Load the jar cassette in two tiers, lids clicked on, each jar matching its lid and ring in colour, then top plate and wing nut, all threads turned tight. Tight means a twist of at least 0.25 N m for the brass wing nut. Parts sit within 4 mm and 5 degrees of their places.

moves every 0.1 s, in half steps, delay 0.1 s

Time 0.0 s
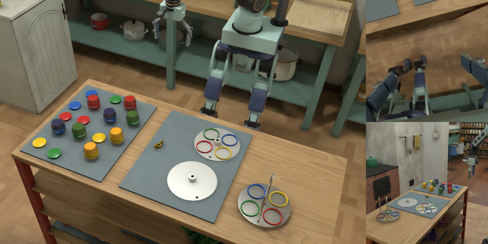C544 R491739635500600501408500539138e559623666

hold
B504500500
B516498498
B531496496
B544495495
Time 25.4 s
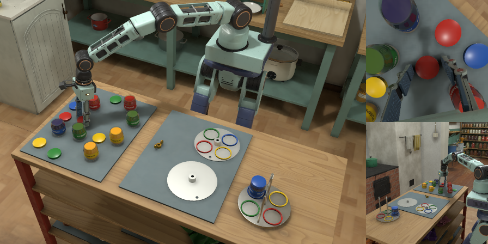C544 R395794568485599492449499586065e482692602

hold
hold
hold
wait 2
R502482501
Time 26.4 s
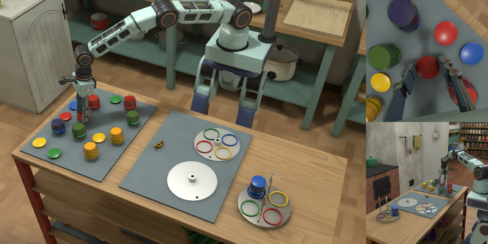C544 R396786569485599492449499586053e483685603

R541440560e535406519
R548462571
R550478572
R542490558
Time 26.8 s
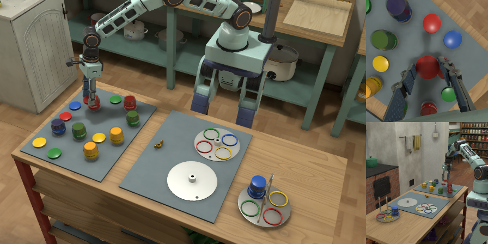C544 R404773581484598492450499586053e490664607

R531496542
R517500522
hold
hold
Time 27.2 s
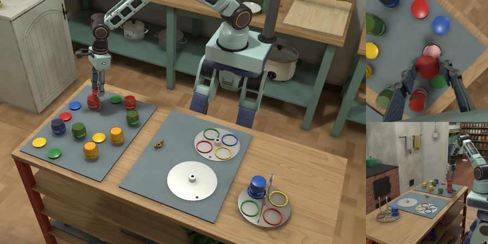C544 R411771590485599492449499586053e494656612

hold
hold
B499503500
B499509500
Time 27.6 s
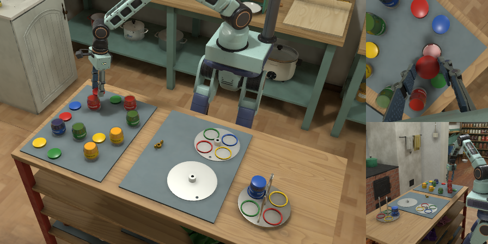C544 R411771590485599492449499586053e494656611

B500516500
B501522500
R500500500 B500527500
B500531500
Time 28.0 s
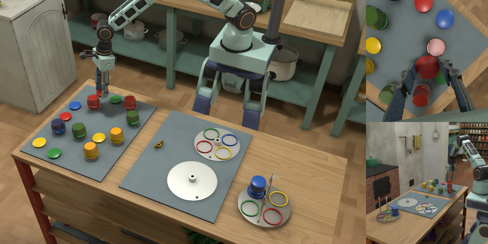C544 R416772588485599492449499586053e500656609

B500533500
B500534500
B500534500
B500533500
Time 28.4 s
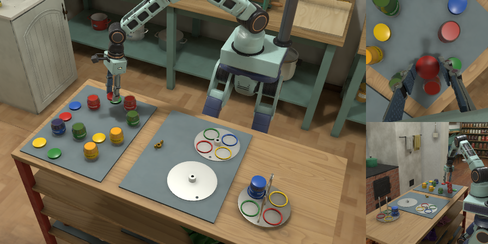C544 R429772582485599492450499586053e512656603

B500530500
B500527500
R500500500 B500522500
B500516500
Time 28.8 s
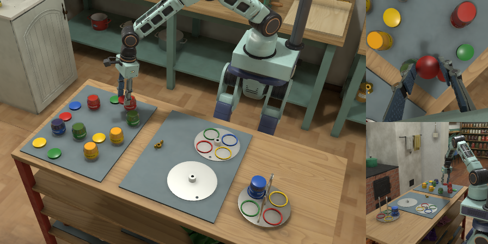C544 R442771576485599492450499586053e525656598

B500510500
hold
hold
hold
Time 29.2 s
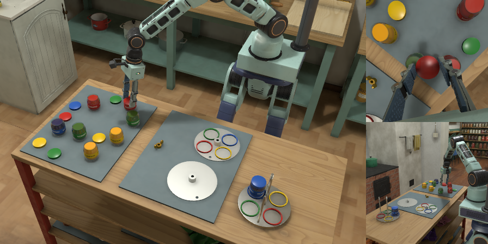C544 R446771574485599492450499586053e529656595

hold
hold
R498500522
R495500546
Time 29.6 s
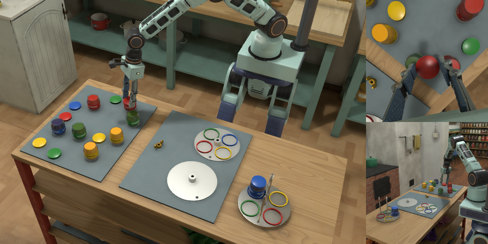C544 R446772574485599492450499586053e529656596

R492504568
R491512572
R494524552
R497532524
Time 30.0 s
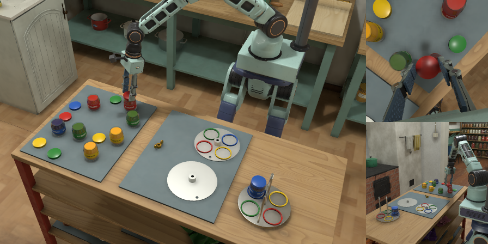C544 R445773587485599492449499586053e527655602

R500534504
R500528500
R502524501
R502524501
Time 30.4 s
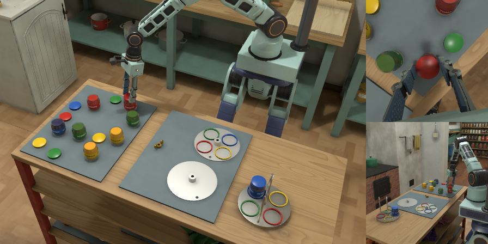C544 R444779590485599492449499586053e525658603

R503518499
hold
hold
R503508499
R503500499499500497510
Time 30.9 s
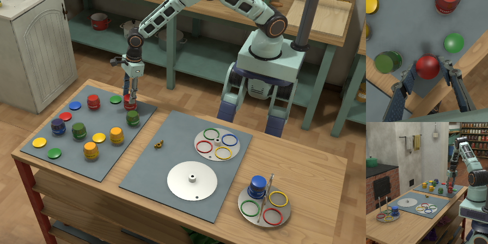C544 R444780590485598492450499586053e524658603

R503498499500500500509
R500498500500500500500
hold
R497498501
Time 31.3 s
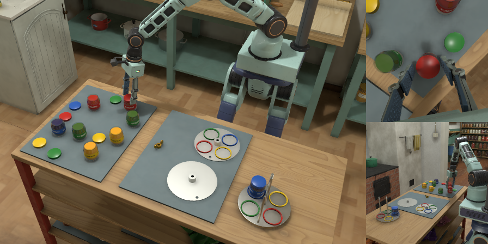C544 R445780590485599492449499586062e524658604

R498488499
R495478497
R493480496
R493492496
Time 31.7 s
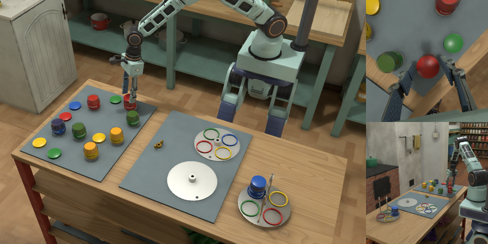C544 R444778590485599492450499586062e525657604

hold
hold
hold
R500500500500500500478
hold
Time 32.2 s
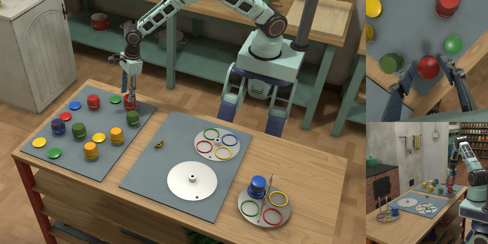C544 R443777589485599492450499586062e525657603

hold
hold
hold
hold
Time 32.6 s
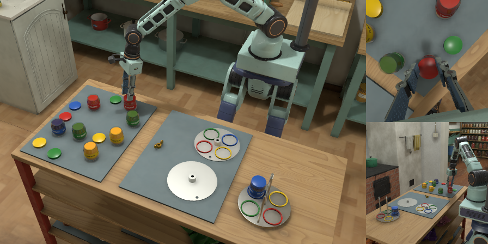C544 R443777589485599492450499586040e525657603

R500502500
R500506500
R500510500
R500510500
R502516501
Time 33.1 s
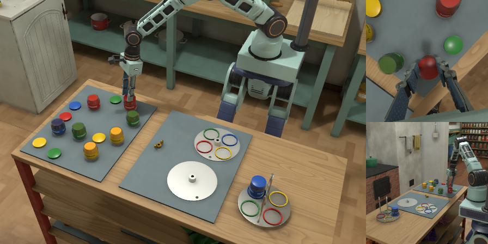C544 R443778589485599492450499586040e524658603

R504528500
R504534500
hold
R504532500
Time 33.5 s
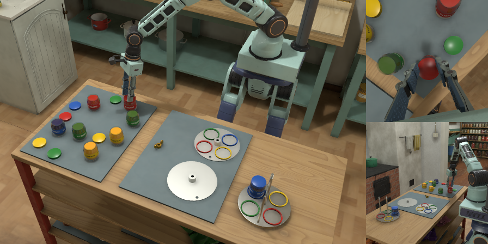C544 R443778589484598492450499586041e524658603

hold
hold
R503514499
R501498498501500498523
R501494498
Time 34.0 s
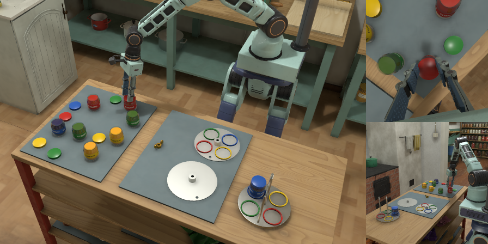C544 R443778589485598492450499586040e524658603

hold
hold
hold
hold
